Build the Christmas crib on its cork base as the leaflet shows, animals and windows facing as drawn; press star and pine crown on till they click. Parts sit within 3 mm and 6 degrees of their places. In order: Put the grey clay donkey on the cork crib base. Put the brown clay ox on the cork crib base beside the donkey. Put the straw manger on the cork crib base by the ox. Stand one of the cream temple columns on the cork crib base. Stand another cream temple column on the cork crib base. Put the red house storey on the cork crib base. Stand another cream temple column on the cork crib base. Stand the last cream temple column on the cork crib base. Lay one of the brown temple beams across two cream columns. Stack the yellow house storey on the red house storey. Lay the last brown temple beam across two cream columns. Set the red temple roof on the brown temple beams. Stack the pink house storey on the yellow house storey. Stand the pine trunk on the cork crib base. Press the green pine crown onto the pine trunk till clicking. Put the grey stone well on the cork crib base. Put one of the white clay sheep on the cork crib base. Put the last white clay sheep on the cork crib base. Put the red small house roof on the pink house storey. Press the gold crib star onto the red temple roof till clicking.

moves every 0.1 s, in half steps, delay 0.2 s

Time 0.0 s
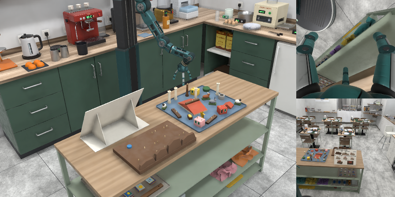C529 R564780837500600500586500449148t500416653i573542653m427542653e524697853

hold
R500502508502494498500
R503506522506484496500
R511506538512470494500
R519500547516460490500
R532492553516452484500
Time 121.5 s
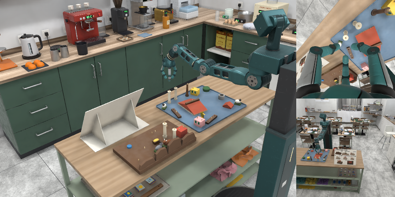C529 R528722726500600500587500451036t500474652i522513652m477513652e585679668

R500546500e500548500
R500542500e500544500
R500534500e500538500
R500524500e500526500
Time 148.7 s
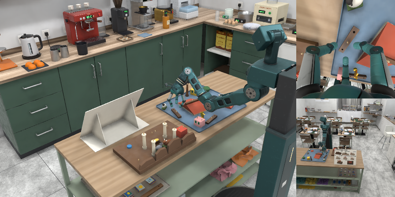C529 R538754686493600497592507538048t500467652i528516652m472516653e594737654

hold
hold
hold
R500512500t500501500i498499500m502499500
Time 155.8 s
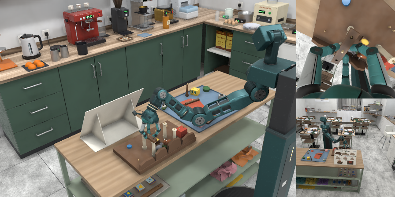C529 R493738580494600495577507564029t500474652i518510651m482511651e562722597

Ri498496499m502496499
Ri498496499m502496499
Rt500506498i498497499m501497499
Rt500502499i499499499m501499499
Rt500499500i501500500m499500500
Rt500499500i501501500m499501500
Rt500499500i502501500m498501500
Rt500498500i503502500m497502500
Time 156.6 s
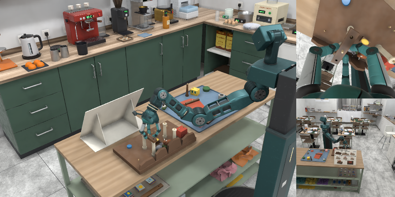C529 R493738580494600495577507564030t500473652i519511651m481511651e562722597

Rt500496500i506503501m494503501
Rt500496500i506504501m494504501
Rt500498500i505503501m495503501
hold
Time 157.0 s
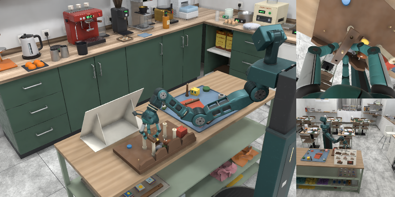C529 R493739580494600496577507564039t500469653i522513651m477513651e562722597

R500498500i502501501m498501501
R500484500
R498466502
R496446510
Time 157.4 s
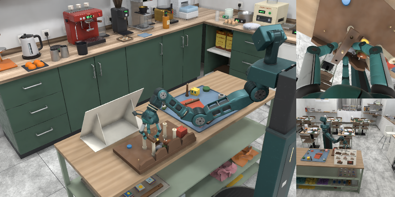C529 R493738580494600496577507564046t500468653i526515652m474515652e562722597

R495434522
R489430548500502502500
R484434574500504504500
R483446595500504506500
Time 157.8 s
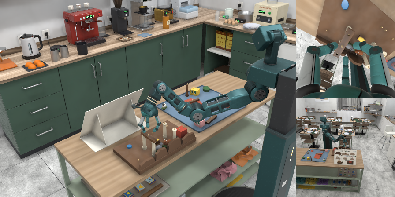C529 R492727583494600496577507564046t500468653i527516653m473516653e559715598

R483460605500504506500t500499500i502501500m498501500
R487470606502504506500
R491476608502504506500
R497480610502504506500t500498500i502501500m498501500
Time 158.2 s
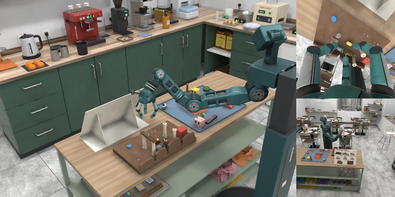C529 R488716603490599496578510561048t500468653i528516653m472516653e556706609

R501484612502504506500
R505488612504504506500t500497500i503501500m498501500
R509488612504504504500i501501500
R513490610504504504500t500497500i503502500m497502500
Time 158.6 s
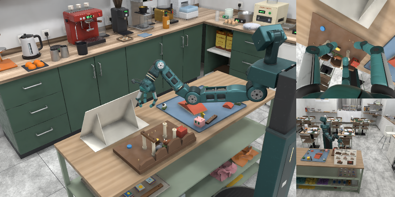C529 R488712626486599498580512559052t500466653i530517653m470517653e558702623

R519492609504504504500t500499500i501501500m498501500
R523494609504504504500t500497500i503502500m497502500
R527494609506504504500t500498500i501501500m499501500
R531496607506504504500t500497500i503502500m497501500
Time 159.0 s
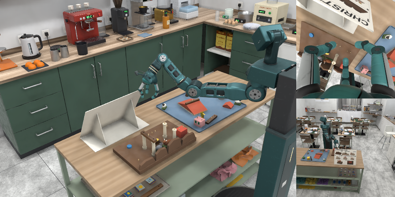C529 R491711649483599501581513557057t500463653i532518653m468519653e561698636

R535496605506504504500i501501500m499501500
R541498605506504504500t500497500i503502500m497502500
R545498603506504504500t500499500i501501500m499501500
R549500601506504502500t500496500i503502500m497502500
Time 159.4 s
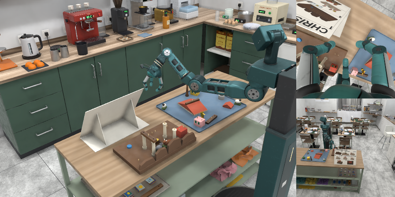C529 R498710672481598506582513555063t500460653i534520653m466520653e567695648

R551500599506504502500t500499500i501501500m499501500
R555502596506506502500t500497500i503502500m497502500
R559504594506506502500
R563506592506504502500
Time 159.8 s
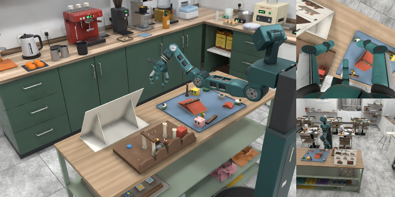C529 R508710693479597510584512553068t500457653i536521653m464521653e575693659

R567506590508504502500
R571506586508504500500
R573508584508504500500
R574510582506504500500
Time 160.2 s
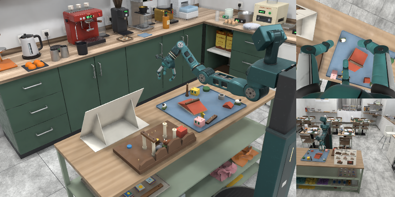C529 R522711712478596516585511551072t500456653i538522653m462522653e584692668

R578512578506504500500
R582512576508504498500
R584516572508506498500
R584520570508506498500
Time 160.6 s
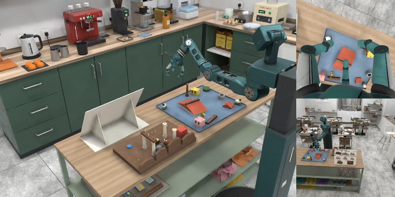C529 R538713729479595521587509549072t500456653i538522653m462522653e594691675

R586524565506504498500
R588528561506504498500
R590534557506504498500
R588546551506504498500
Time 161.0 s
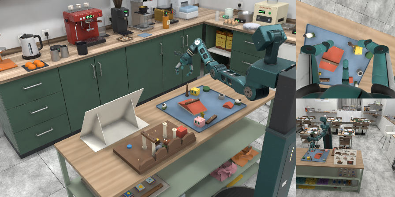C529 R556717743481595526588505547072t500456653i538522653m462522653e605692681

R583556546506504498500
R569570536506504496500
R555580528
R535582517502502498500
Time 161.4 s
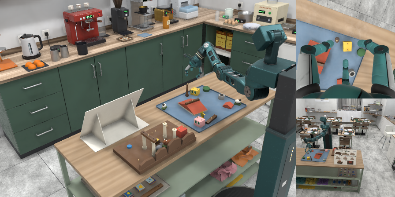C529 R574728754483594530590502544072t500456653i538522653m462522653e616696684

R518576509
R506562502
R502546500502500500500
R500526500
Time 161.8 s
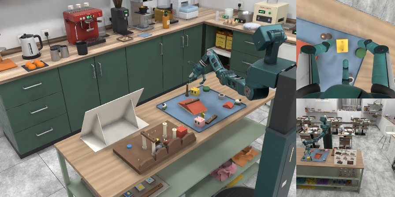C529 R581744757484594532590500543072t500456653i538522653m462522653e620705684

hold
hold
hold
R498512498t500502499i497498499m503498499
R498526496t500506499i492495498m508496498
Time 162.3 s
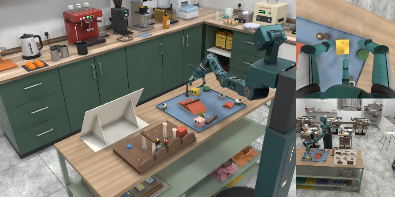C529 R581749757484593533590500543072t500456653i538522653m462522653e621709683

R498544496t500501500i499499500m501499500
R498550500
R500548500
R500538500
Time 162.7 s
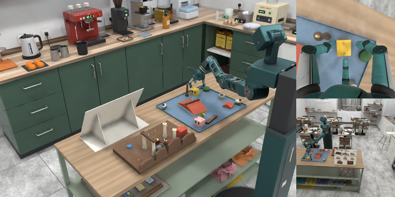C529 R581755757484593533590500543064t500459652i534520652m466520652e621711682

R500528500
R500520500
R500514498
R500512500
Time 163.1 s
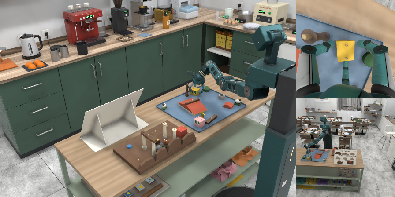C529 R581763757484593533590500543068t500458652i537521653m463521653e621713682

R500508500
hold
hold
Rt500503500i497498500m503499500
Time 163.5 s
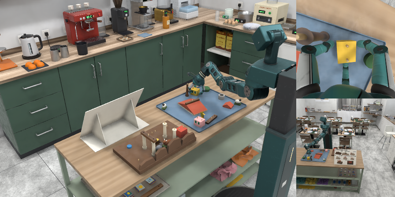C529 R581765757484593533590500543068t500458652i537521653m463521653e621714681

Rt500508500i492496500m507496500
Rt500501500i498499500m502499500
Rt500505499i493496498m507496498
Rt500508498i489494497m511494497
Rt500511497i488493496m512493496
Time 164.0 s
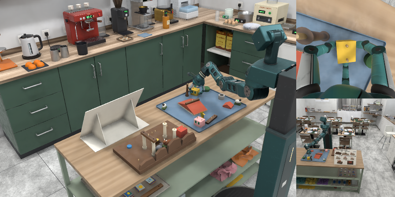C529 R581765757484593533590500543058t500463652i532519653m467519653e621714681

Rt500509498m510494497
Rt500509498
Rm508495498
Ri490494497
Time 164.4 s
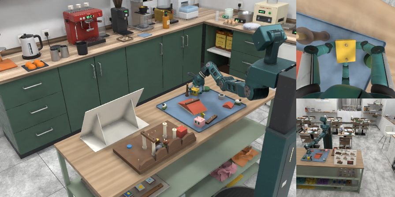C529 R581765757484593532590500543053t500464652i530517652m471517651e621714681

hold
R500496500
R500484500
R500466500
R500444500
R500428500
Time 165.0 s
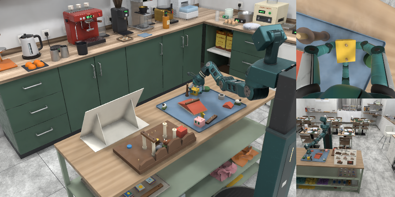C529 R581764757484593532590500543053t500464652i530517652m471517652e621714681

R500412500
R500400500
R500396500498502498500
R500398498
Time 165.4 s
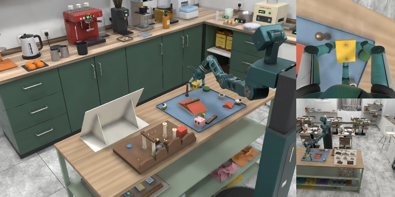C529 R581750757484593533590500543052t500464652i530517652m471517652e621710683

R500410498
R500426500
R500444500
R500460500i491493497
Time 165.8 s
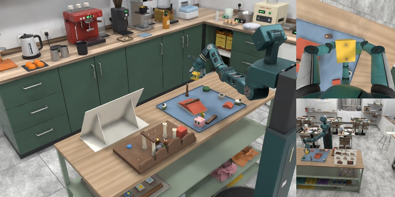C529 R581729757485594532590500543052t500464652i530517652m471517652e620697685

R500478500i491493497
Ri491493497
Ri491493497
Ri491493497
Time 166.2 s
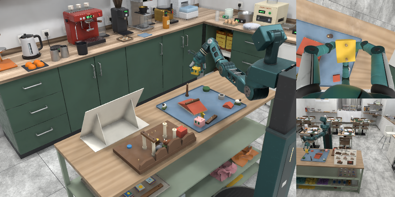C529 R581720757485594532590500543052t500464652i530517652m471517652e619690686

Ri491493497
R500496500i491493497
R500488498i491493497e500492500
R500478498i491493497e500482500
R500470500i491493498e502470500
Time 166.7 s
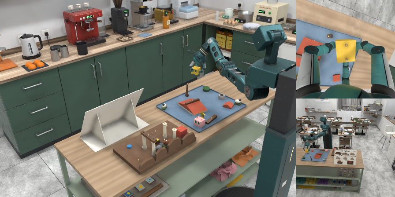C529 R581719757485594532590500543052t500464652i530517652m471517652e620690686

R500462500i491493498e502462500
R500454500i491493497e502456500
R500460500i491492497e502462500
R500470500i491492497e502470500
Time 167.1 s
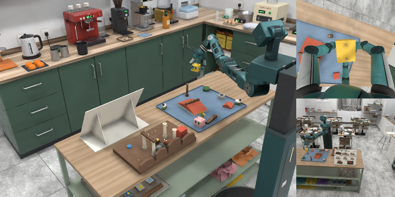C529 R581712757485594532590500543052t500464652i530517652m471517652e620684686

R500476500i491492497e502476498
R500466500i491492497e500468498
R500460500i492492497e502462498
R500462498i492492497e502462500
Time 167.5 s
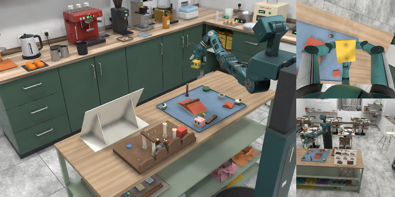C529 R581706757485594532590500543052t500464652i530517652m471517652e620677686

R500458498i492492497e500460500
R500458500i492492497e502458500
R500460500i492492497e500460500
R500458500i492492497e502458500
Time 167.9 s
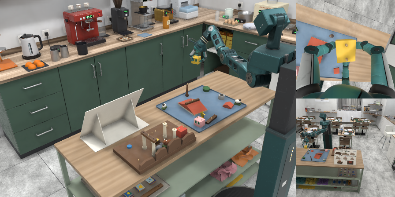C529 R581697757485594532590500543052t500464652i530517652m471517652e620669686

R500458500i492492497e502458500
R500462500i492492497e502462500
R500460500i492492497e500464502
R500464500i492492497e500468502
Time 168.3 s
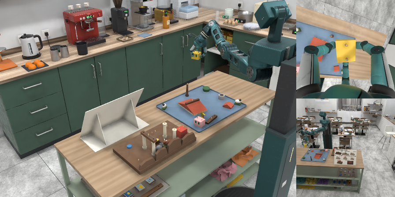C529 R581688757485594532590500543052t500464652i530517652m471517652e620660686

R500474500i492492497e502474500
R500474500i492492497e502472498
R498460500i492492497e502460498
R500452500i492491497e500456502
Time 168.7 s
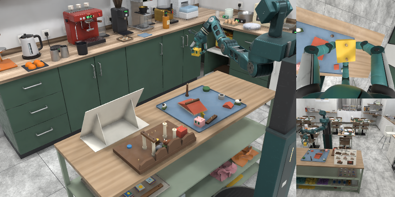C529 R581682757485594532590500543052t500464652i530517652m471517652e620653686

R500466498i492491497e500468500
R500470498i492491497m507495498e502470500
R500462500i492491497e500462500
R500458502i492491497e502458500
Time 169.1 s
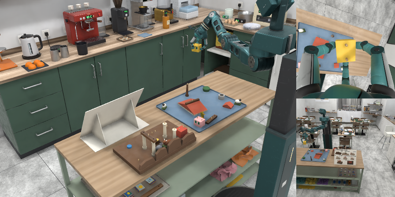C529 R581674756485594532590500543052t500464652i530517652m471517652e620645686

R500470500i492491497e502470500
R500472498i492491497e500474500
R500468500i492491497e502470498
R500474500i492491497e502474500
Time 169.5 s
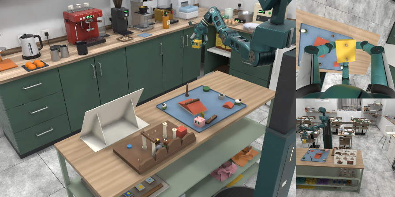C529 R581667757485594532590500543052t500464652i530517652m471517652e620638686

R500472500i492491497e500474502
R500476500i492491497e500476498
R500466500i492491497e502466498
R500458500i492491497e500460502
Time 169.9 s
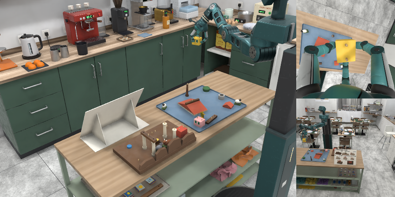C529 R581661757485594532590500543052t500464652i530517652m471517652e620633686

R500464500t500509498i492491497m507495498e500468502
R500478498i492491497e500478500
R500472500i492491497e502472498
R498464500i492491496m507495498e502462498
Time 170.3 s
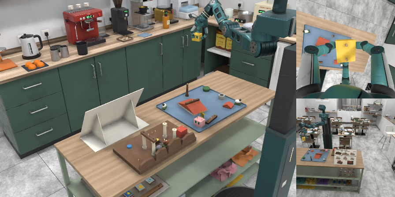C529 R581654757485594532590500543052t500464652i530517652m471517652e620625686

R500466500i492491496m507495498e502466498
R500476500i492491497m507495498
R500486500t500510497i492491497m507495498
Ri492491497m507495498
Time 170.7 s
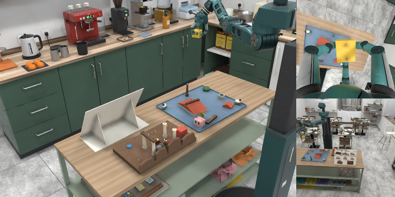C529 R581648757485594532590500543052t500464652i529517652m471517652e620619686

Ri492491497m507496498e500498498
Ri492491497
Ri492491497
Ri492491497
